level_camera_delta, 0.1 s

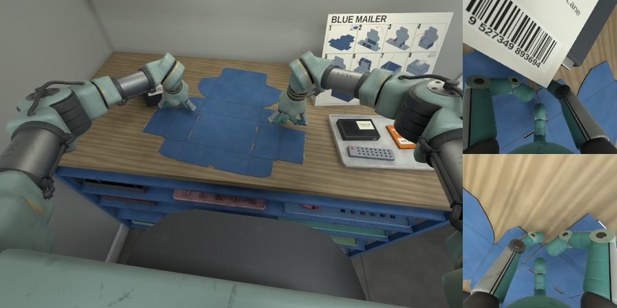R 192 555 534, 0 98 21, -9 21 -97, 10, tips 0 0 147, 17 9 108, -17 10 108. L -200 556 627, -10 88 46, 5 -45 89, 10, tips 0 2 148, 16 -9 109, -17 -10 108. Base. Head 7 55. Camera 1430, 0 82 57, 100 0 0

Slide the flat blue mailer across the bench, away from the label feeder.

R491503488499500500501t500500500i500500500m500500500 L506502482497501500499t500499499i500500500m500500500 B500500500 E501499
